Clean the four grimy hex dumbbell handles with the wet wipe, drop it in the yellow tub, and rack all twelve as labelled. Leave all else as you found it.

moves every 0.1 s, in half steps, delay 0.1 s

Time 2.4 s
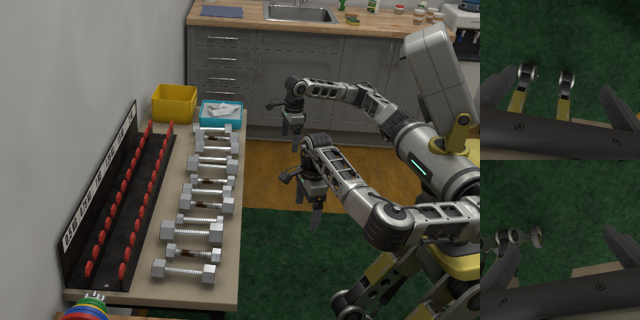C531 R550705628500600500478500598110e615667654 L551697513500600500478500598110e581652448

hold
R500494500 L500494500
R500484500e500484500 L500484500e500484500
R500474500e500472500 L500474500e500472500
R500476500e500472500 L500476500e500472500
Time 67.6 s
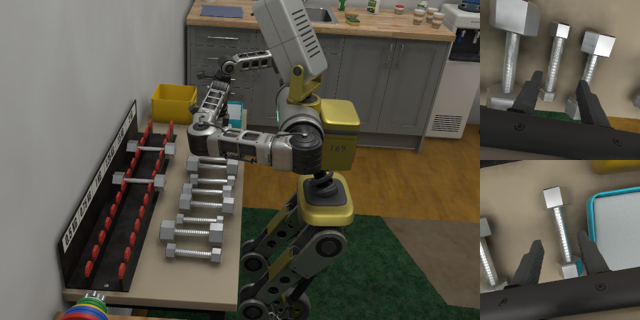C531 R478711689476597499495500600046e560652710 L482711632492599514503486599046e478663553

hold
R500528500 L500526500
R500558500 L498556501500498500500
R500578500 L499576503e504530500
R500580500 L498580501
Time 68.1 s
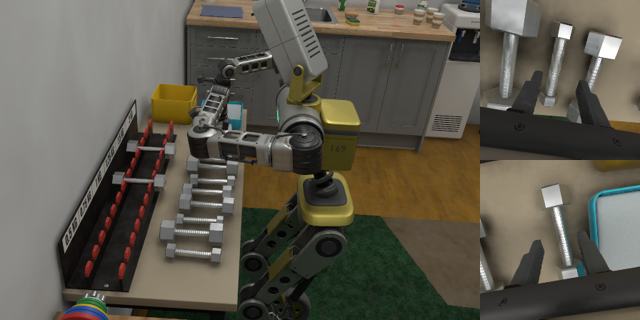C531 R478716689476597499495500600046e559652710 L482716632491599514502486599046e478666553

R500566500 L500564500
R500544500 L500542500
R500520500 L500520500
L500506500
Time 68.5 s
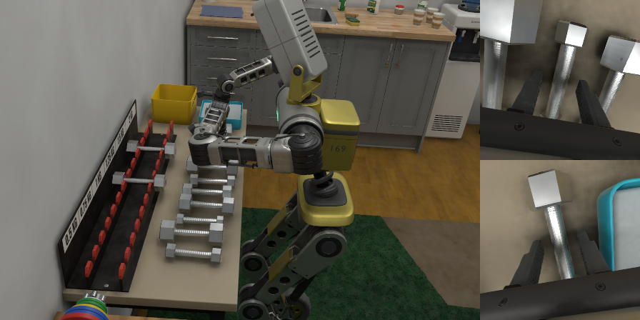C531 R477730689476597499495500600046e556654711 L482730633492599514502486599046e479672553

hold
R500500500500500500460 L500500500500500500460
R500500500500500500460 L500500500500500500460
R500500500500500500460 L500500500500500500468
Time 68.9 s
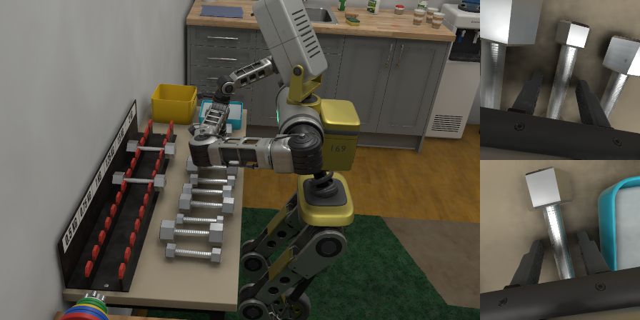C531 R477731689476597499495500600046e556654711 L482731633491599514502486599032e479673553

R500500500500500500482
R500496500 L500496500
R500480500 L500482500
R500458500 L500460500
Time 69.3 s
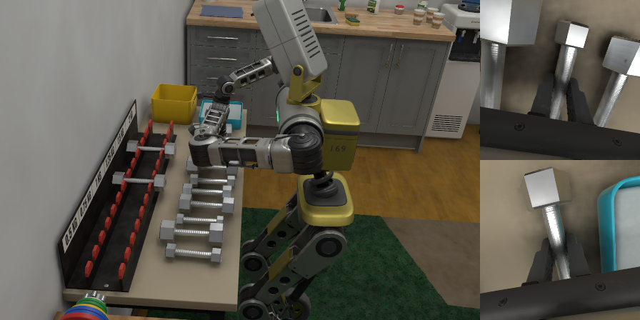C531 R478731689476597499495500600019e556654711 L482731633491599513502487599019e479673553

R497422499 L502428499
R498394496 L500404496
R495386483 L496396484e487450486
R487396464 L487402469e485450474
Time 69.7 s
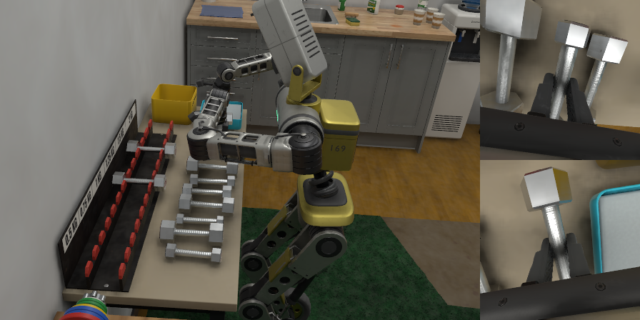C531 R477715689476597499495500600019e559652710 L481715632491599514502486599019e478667553

R472428434500502500500 L475432441e479468446
R461462408 L464466415e477490419
R455486393 L456490401e479500398
R455492393501500502500 L455496399e486502400
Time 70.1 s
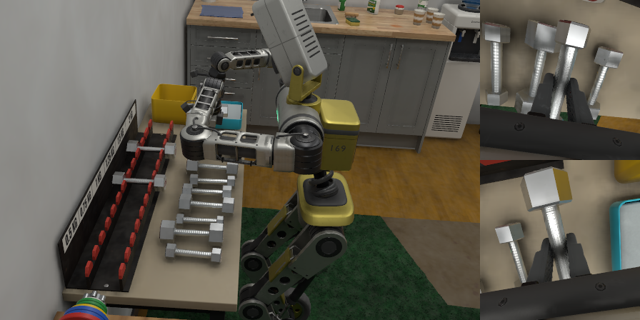C531 R471704674477597499496500600019e549655711 L475703618491599514502486599019e474660542

R458494394501502502500 L457498399500500500500e494508398
R459494393 L457500399e501506400
R458494394e389512458 L457500399e508504401
R458496396498500501500e393510447 L457500399e514502405
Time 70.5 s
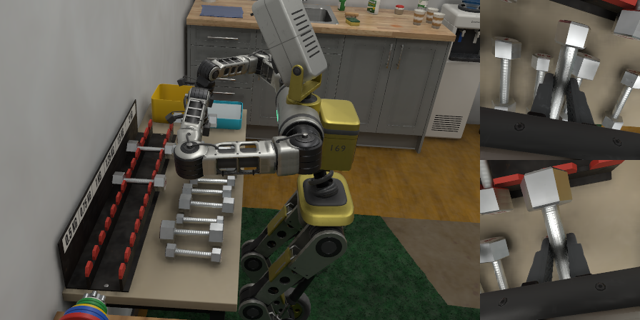C531 R462704651476597500497499600019e524660707 L466704597491599514502486599019e472662521

R458494396498502501500e398508439 L457498399e520502409
R460494395e403508430 L457498399e525502416
R459494393e411504422 L458498400e530500416
R460496395501502502500e419502417 L458498400e533502423
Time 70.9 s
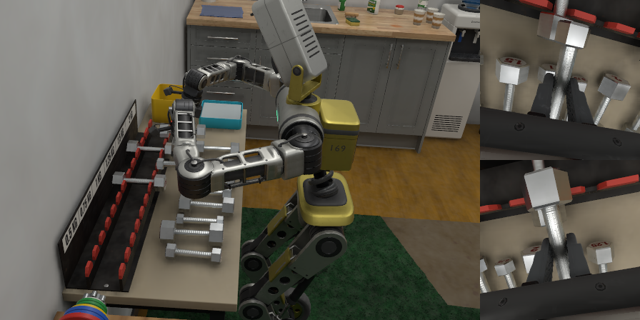C531 R453704629477597500499500600019e502662694 L456704575492599514502486599019e476662501

R458494396e425498410 L457498399e537498428
R458494396e435498408 L457500399e539500434
R458494396498500501500e444498404 L458498400500500500500e537496443
R460494395498502501500e452496401 L458498400e537496450
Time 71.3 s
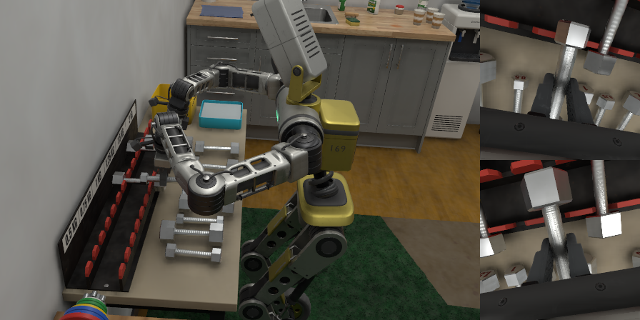C531 R443704607476597501500499600019e486663675 L447704554492599514502486599019e484663485

R458494396e461492397 L457498399e535496455
R458494394e468490394 L457498399e532494463
R458494396499500503500e477488393 L458498400
R459494398499502503500e485486387 L458498400
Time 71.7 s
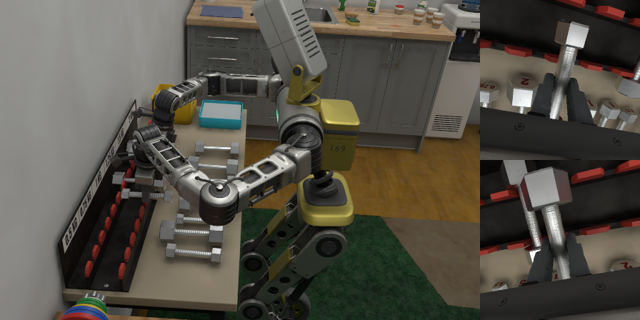C531 R434705585477597501501500600019e477662652 L438705533492599514502486599019e492662475

R460492400e495486385 L458496400
R462492405e504484386 L458496400
R472494427498500501500e510488409 L460498404498502501500
R480492452e510492431 L462496414
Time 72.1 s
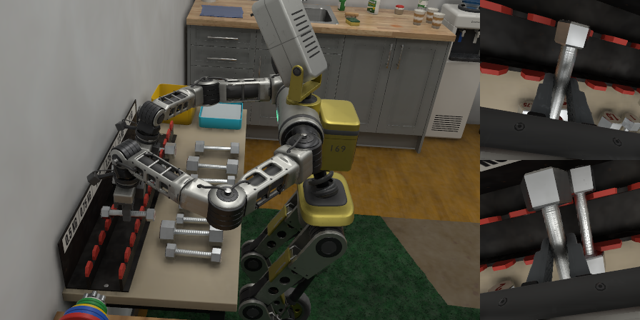C531 R426705564476597501503500600019e475660628 L428705511492599515502486599019e496661471

R489492479e506492467 L472494434
Re502494488 L481496454
R499494503 L491498478
hold
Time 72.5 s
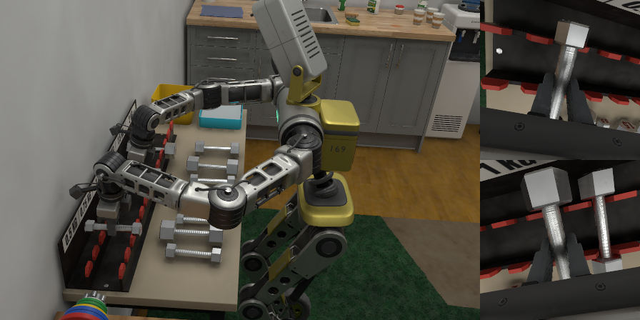C531 R424706559476597500503500600019e477659619 L423706498492599514503486599019e496661471

hold
L503496501
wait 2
R503492501 L503494501
L504494500
hold
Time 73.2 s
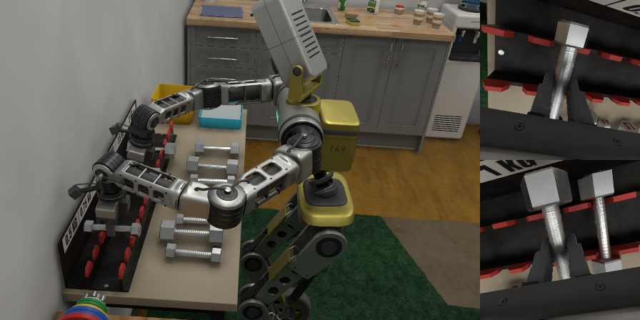C531 R424705559476597500503500600019e477659619 L422706498492599514503486599019e496661471

R503492501
hold
hold
R503512501 L501514502
R504534500 L499532503
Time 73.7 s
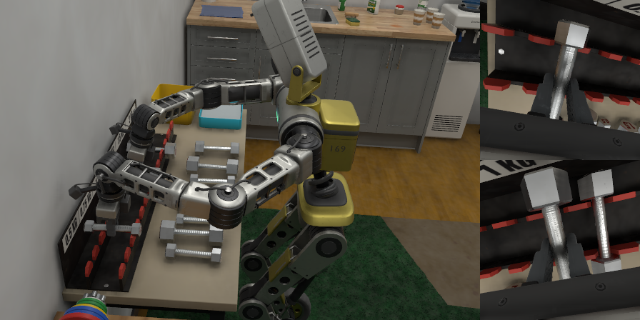C531 R424705559476597500503501600019e477659619 L423706498492599514503486599019e496661471

R502552499 L498548501
R502554499 L500548500
R504548500 L503544501
R504536500 L503534501
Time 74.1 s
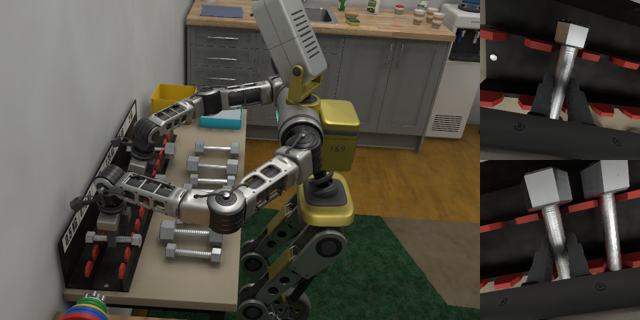C531 R424717559476597500503500600019e477664619 L422716498492599514503486599019e496664471

R502520499 L503520501
R500514500500500500527 L500510500501500502527
hold
hold
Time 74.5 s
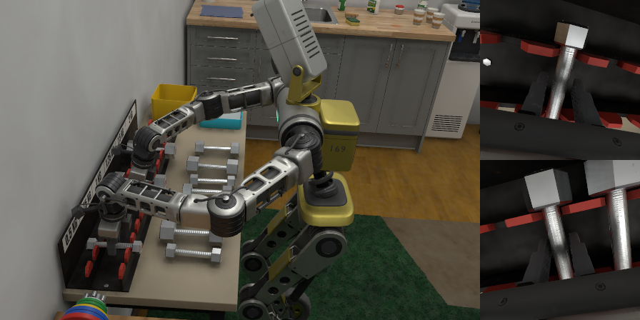C531 R424722559476597500503501600041e478668619 L422721498491599514503486599045e497667471

hold
R501500502 L502500499
R503486501 L502482499
R500466500e496478502 L502460499
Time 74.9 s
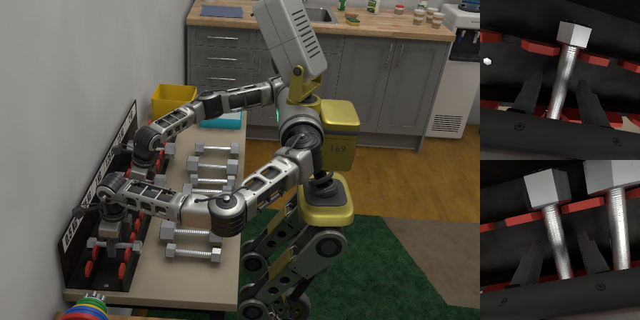C531 R424722560476597500503501600046e478668619 L423720498491599514503486599046e497667471

R502438499e494462500 L509432501
R509422501503502501500e494458502 L523418503498500501500
R537430500504502500500e494468511 L557442506495502504500
R567450500508500499500e495476524 L588478508494502507500
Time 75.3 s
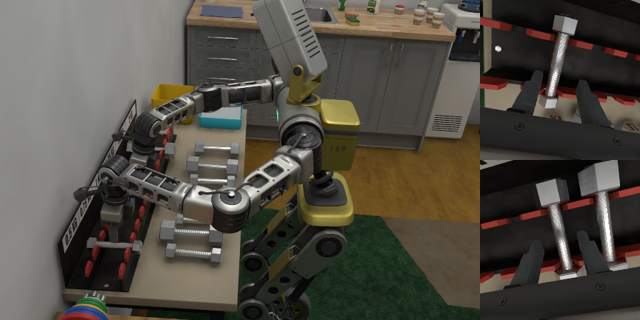C531 R426709559476597501504500600046e477661620 L426706499490599513503487599046e498662469

R591478501511500500500 L606502510493502509500
R600502501511502500500 L611512512493504509500
R605514501510504498500 L611516512493504509500
R604516500512502497500e501502502 L609518513493502509500
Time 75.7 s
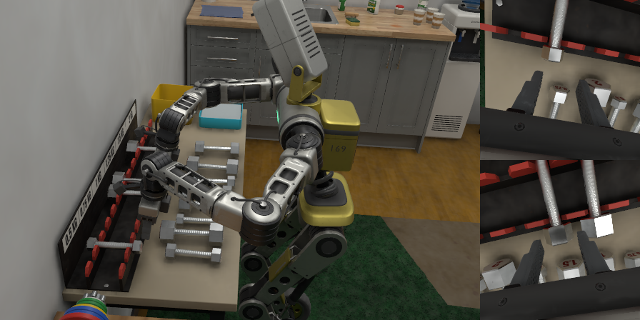C531 R445705559476597508504493600046e476659624 L448707501484598508506493600046e515661458

R606516499513502499500e501472491 L607516511492502508500
R604514500513502499500e500462485 L601516512494504507500
R600514499510502498500e505458476 L577512509496504506500
R591512501510502498500e506474474 L552508506497502503500
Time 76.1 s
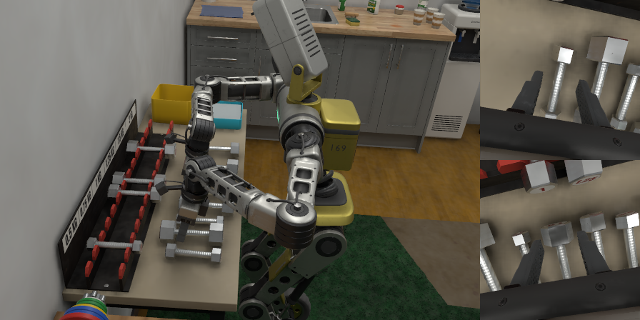C531 R467708559476596517505484599046e476656623 L470710503477597504509498600046e533657452

R570508501508502499500e506490474 L526504504
R548506500506500498500e506490478
R523506499e503488492 L502502499
R508502499 L499500498500500500500
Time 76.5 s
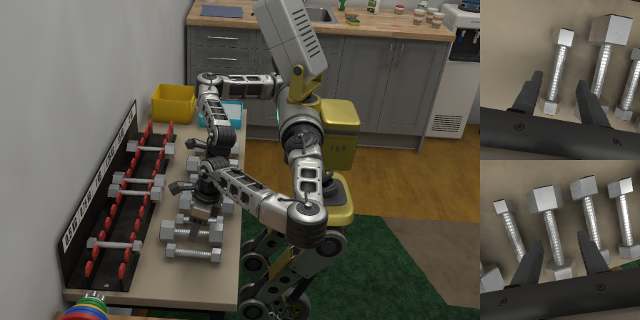C531 R480710559477595522506479598046e477652618 L475711504476597503509500600046e539656451

L500498500
hold
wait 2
L497500499
L497502499
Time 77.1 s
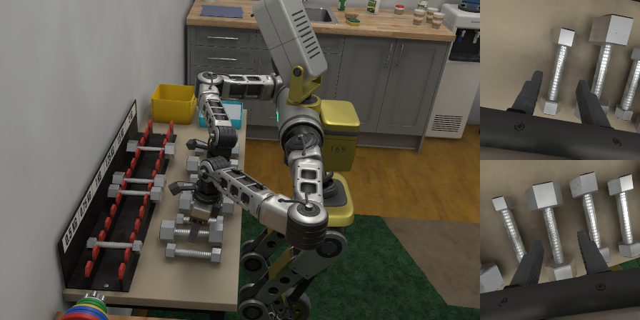C531 R481710559477595522506479598046e478651618 L475710504476597502509500600046e539657451

hold
hold
hold
R497528499 L500528500
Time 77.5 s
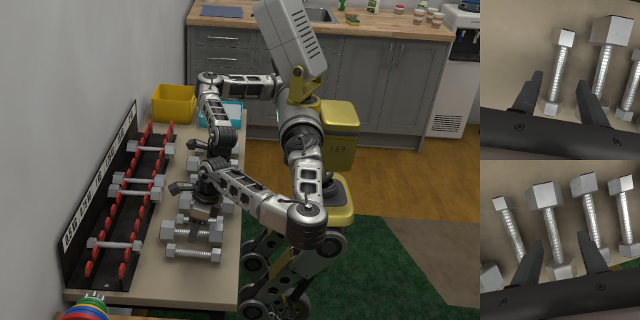C531 R481710559477595521506479598046e478651618 L475711504476597503509500600046e539657451

R497556499 L500558500
R499574498500498500500 L500580500
R500576500 L500582500
R500562500 L500566500
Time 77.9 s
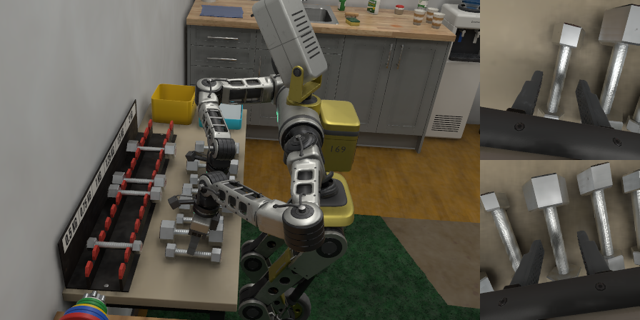C531 R480722559477595522505479598046e478656617 L475723504476597502509500600046e538658451

R500542500 L500542500
R500520500 L500520500
hold
hold
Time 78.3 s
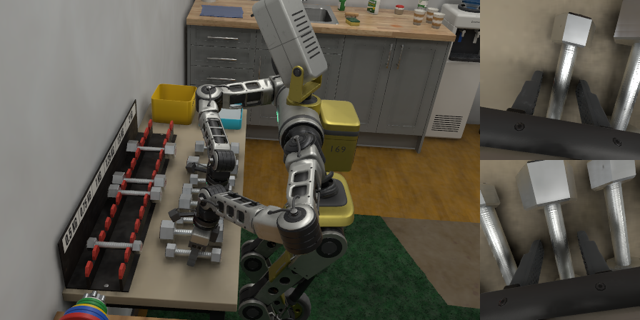C531 R480730559477595521505479598046e478661616 L475731504476597502509500600046e536660452

R500498500500500500460 L500498500500500500460
R500498500500500500460 L500500500500500500460
R500500500500500500468 L500500500500500500460
L500500500500500500482
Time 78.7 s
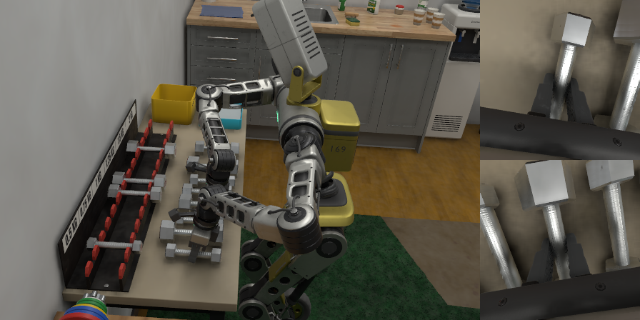C531 R480730559477595522505479598019e478661616 L475731504476597502509500600019e536660452

R501498497 L500498500
R501488497 L500482500
R501474497 L500460500
R500452500 L500428500
R501432502e497460503 L498402501
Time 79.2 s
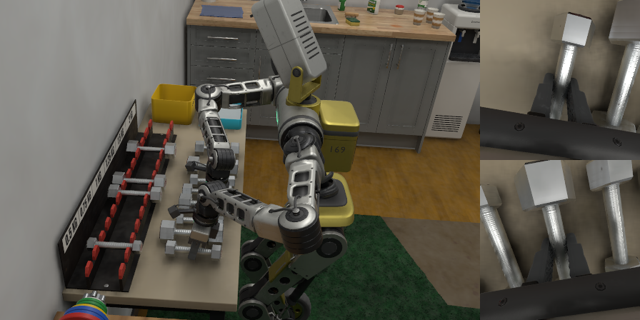C531 R480727559477595521505479598019e478661616 L475727504477597503509499600019e537659452

R500406500e498450505 L488392503e504484500
R496398502e499448509 L470398506e470496502
R477408523e495448530 L440430512500498500500e432508509
R454426545e496436552 L409460516498496501500e409512521
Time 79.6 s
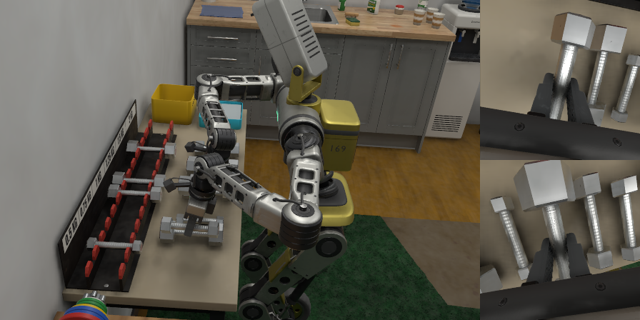C531 R479710560477595521505479598019e477652618 L470706504476597503509500600019e536657452

R431454564e495448570 L396484520498496501500e401514529
R424478571e496472578 L394494521501496502500e409514536
R422492576e496494578 L391500520501496502500e412514539
R420494577501500502500e500500576 L391500520499496503500e415510546
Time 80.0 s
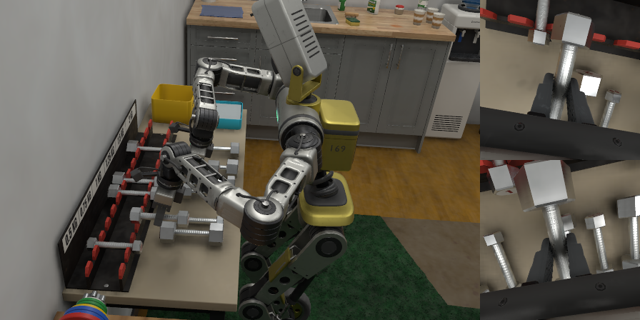C531 R465703573477595521504479598019e476644632 L448704508477597502506499600019e516660457

R420494577e503500570 L397498517499496503500e423506550
R422494576e506500565 L405496516e431502548
R423492576500498500500e508498555 L425496512
R423492576e509502553 L450496510499498503500
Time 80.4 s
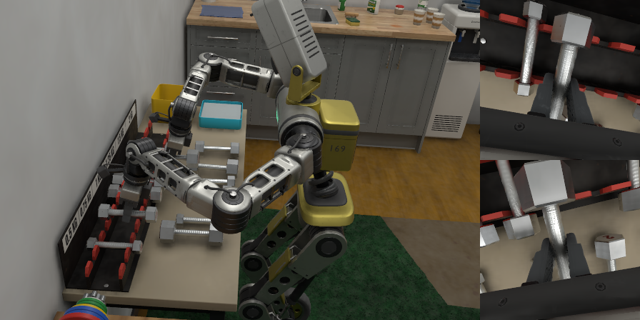C531 R448704590477595521504479598019e476645647 L427705512477597501504500600019e499661468

R427492570e509502542 L476494504
R435492562e507508532 L492492501
R446490551 L502494499501500502500
R457488542
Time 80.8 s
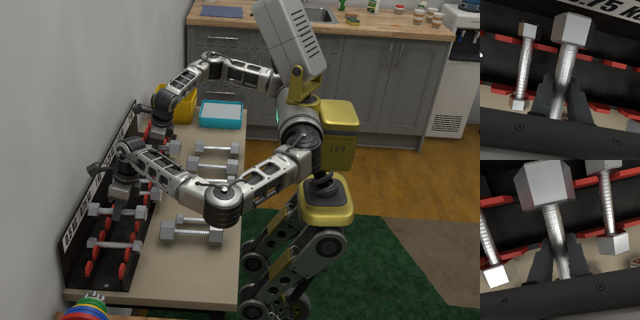C531 R432705605478595521503479598019e478646656 L422705513476597500503500600019e495662472

R469490530
R478490520
R490488508
hold
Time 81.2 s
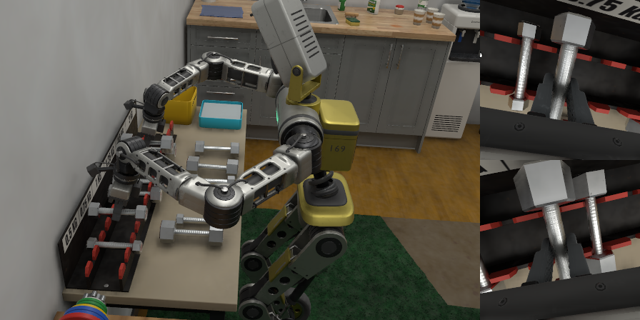C531 R425705611477595521503479598019e479648659 L422705513476597501503500600019e495662472

R504488498
R504490498501500502500
hold
hold
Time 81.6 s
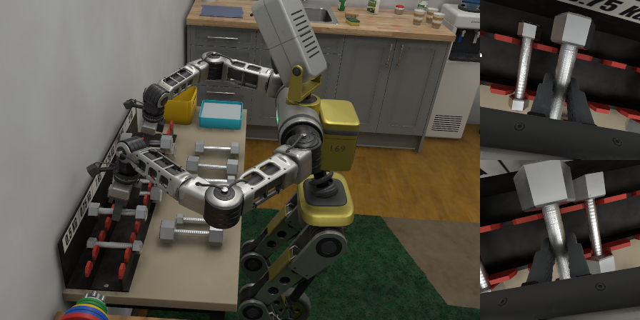C531 R425705611477595521503479598019e479648659 L422705513476597501503500600019e495662472

hold
R504488498
R506486500 L504492500
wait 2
R502490499 L502492499
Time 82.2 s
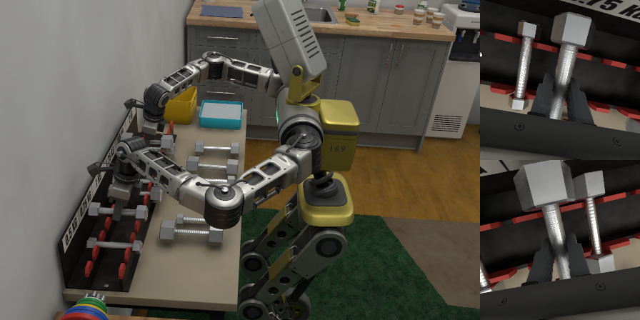C531 R426705611477595521503479598019e479648659 L423705513476597501503500600019e495662472

hold
R502500499 L502504499
R502520499 L504524500
R502540499 L504544500
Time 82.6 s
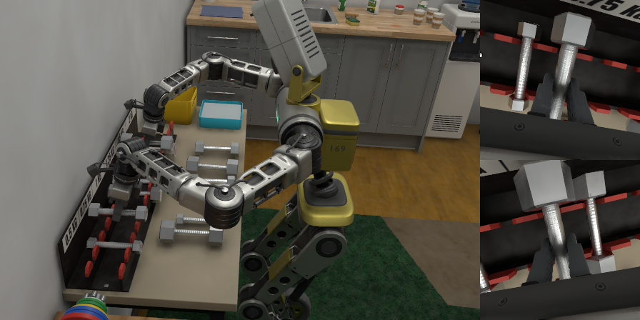C531 R426706611477595521503479598019e479648659 L422706513476597501503500600019e495662472

R501550497 L502554499
R502548499 L502552499
R502538499e498514496 L503542501
R504524498 L503528501
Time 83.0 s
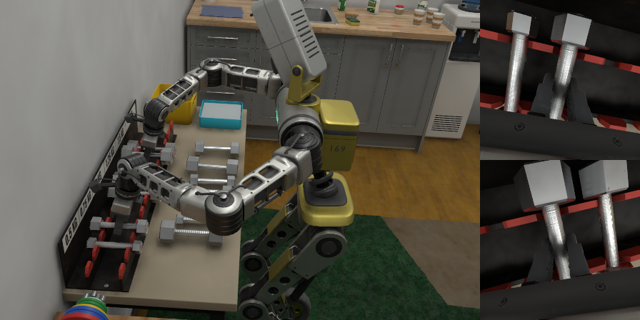C531 R425719611477595521503479598019e478654659 L422719513476597501503500600019e496666472

R504508498 L503514501
R503508501500500500527 L504508500500500500527
L503500501
hold
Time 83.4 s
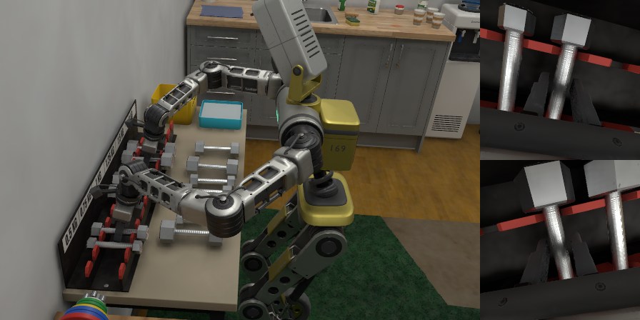C531 R425722611476595521503479598044e478656658 L423722513475597501503500600044e496668472

hold
R502494499 L502492499
R502476499 L502474499
R503450501 L502448499
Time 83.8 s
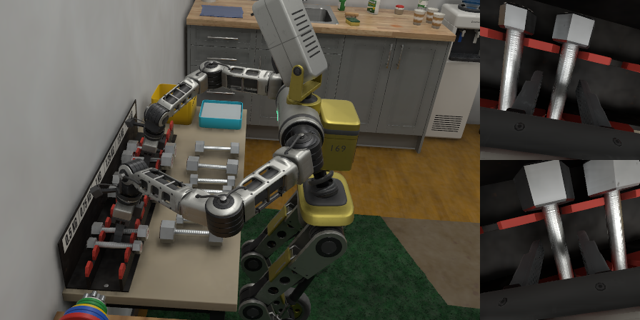C531 R425721611477595521503479598046e478656658 L423721513476597501503500600046e496668472

R503424503 L504422500
R521422513497500499500 L523420512
R550440531494500496500e524464557 L555444529e513476484
R575470549493500494500 L581474544e525488477
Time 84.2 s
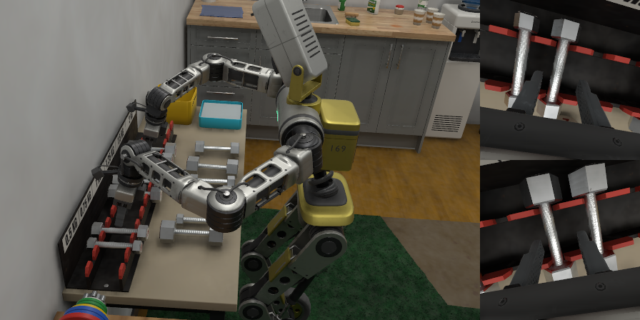C531 R429707613477595520503480598046e479650661 L426706515476597501503500600046e496663471

R587494557492498492500 L593496550e524496479
R589510558492498490500 L596510553
R590514560490500491500 L598514552500498500500
R592514559490500491500 L598516552
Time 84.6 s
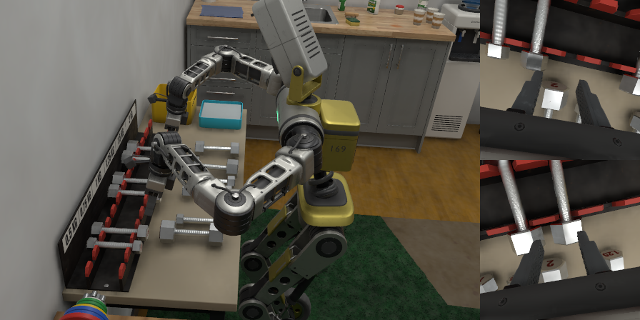C531 R446705624482597514501486599046e488648679 L446706525475597500503500600046e501662467

R594512558492498490500 L598516552
R592514559492498490500 L595514551501500497500
R592514559492500490500e590506569 L591512551
R591514555492500490500 L577512544e481506517
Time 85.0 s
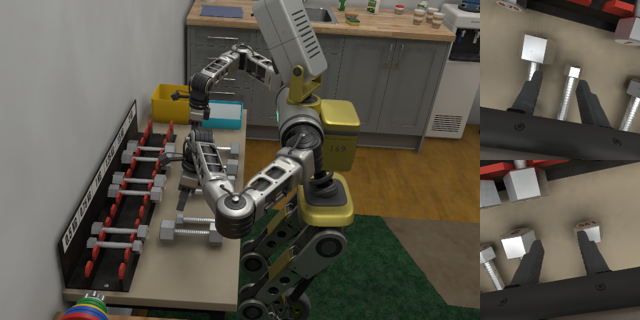C531 R466708637487599507500493600046e504651695 L466708536475597501502500600046e501664467

R585512553492500492500 L556510531
R571510546492500492500 L534504518
R553508534495500493500
R532504519 L503500501
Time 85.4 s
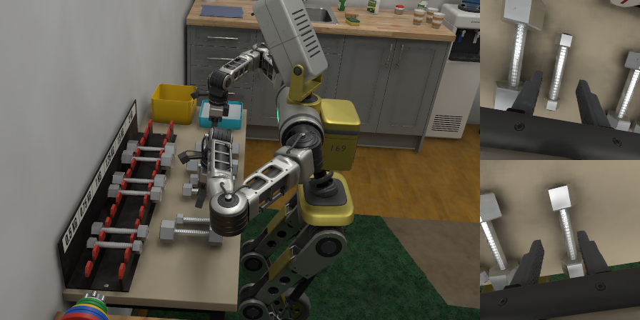C531 R483710647492600501499499600046e524653707 L477710542476597501502500600046e498665470

R514502507499500498500
L500500500500498500500
hold
hold
